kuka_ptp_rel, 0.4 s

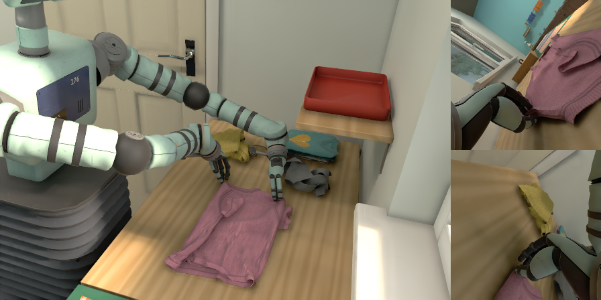R joints 86 -6 -88 59 71 -49 17, 434 244 26, 30 -13 -95, 9 99 -11, 7, tips 13 29 105, 18 49 106, 3 49 105. L joints 53 40 -40 47 142 -70 -78, 612 214 24, 21 -34 -92, -19 91 -38, 11, tips 13 -29 104, 18 -52 105, 3 -52 105. Torso joints 227. Base. Camera 719 -689 723, -24 82 -52, 95 30 2

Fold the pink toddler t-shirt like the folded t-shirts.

R: PTP_REL {A1 -1.36, A2 0.74, A3 1.05, A4 1.33, A5 -5.78, A6 4.15, A7 3.19}
R: GRIP(20.9)
R: SET_thumb({thumb_x -0.1, thumb_y -4.5, thumb_z 0.0})
R: SET_index({index_x -0.2, index_y 4.6, index_z -0.1})
R: SET_middle({middle_x 0.0, middle_y 4.7, middle_z 0.1})
L: PTP_REL {A1 2.06, A2 2.79, A3 -3.69, A4 2.65, A5 -5.57, A6 1.52, A7 5.49}
L: GRIP(21.9)
L: SET_thumb({thumb_x 0.0, thumb_y 2.6, thumb_z -0.3})
L: SET_index({index_x -0.1, index_y -2.1, index_z -0.2})
L: SET_middle({middle_x 0.0, middle_y -4.2, middle_z 0.3})
